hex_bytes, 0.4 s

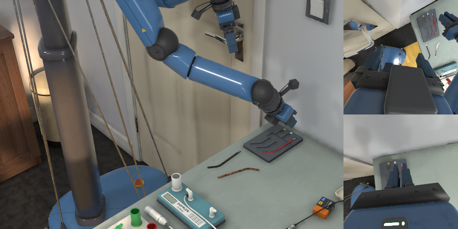R 317 1070 1422, 48 78 40, 64 0 -77, 12. L 143 869 1605, 21 98 1, 6 0 -100, 94. Camera 1947, -3 58 81, 100 6 0

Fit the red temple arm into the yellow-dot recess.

78C803895800800800DFF7D68018B1800800800000
